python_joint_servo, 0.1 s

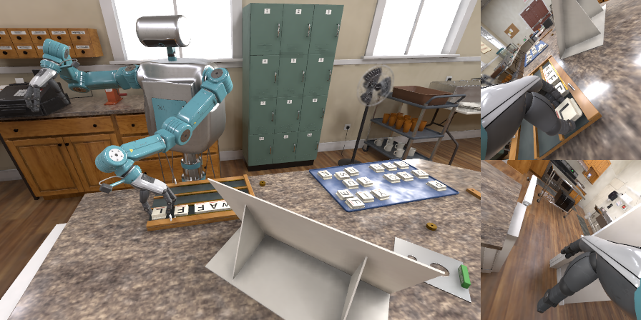R joints 68 73 -30 125 76 -97 42, 421 -342 314, 0 0 -100, 100 0 0, 96, tips 15 -12 123, 21 106 124, 4 106 125. L joints 58 -16 8 44 -52 -115 118, 544 233 40, 5 6 -100, 52 -85 -3, 39, tips 16 -19 125, 21 -73 125, 4 -73 125. Torso joints 368. Base. Camera 979 694 542, -82 -32 -48, -36 93 -1
right.servo_j([1.194, 1.270, -0.526, 2.183, 1.325, -1.688, 0.741])
right.gripper.move(0.096)
right.move_thumb(0.015, -0.012, 0.123)
right.move_index(0.021, 0.106, 0.124)
right.move_middle(0.004, 0.106, 0.125)
left.servo_j([1.006, -0.278, 0.140, 0.773, -0.906, -2.007, 2.066])
left.gripper.move(0.039)
left.move_thumb(0.016, -0.019, 0.125)
left.move_index(0.021, -0.073, 0.125)
left.move_middle(0.004, -0.073, 0.125)
torso.move(0.368)
base.move(0.000, 0.000, 0.000)

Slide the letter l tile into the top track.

right.servo_j([1.193, 1.274, -0.524, 2.186, 1.328, -1.687, 0.742])
left.servo_j([1.034, -0.260, 0.203, 0.732, -0.910, -2.014, 2.012])
left.gripper.move(0.024)
left.move_thumb(0.015, -0.029, 0.123)
left.move_index(0.021, -0.068, 0.124)
left.move_middle(0.004, -0.069, 0.124)
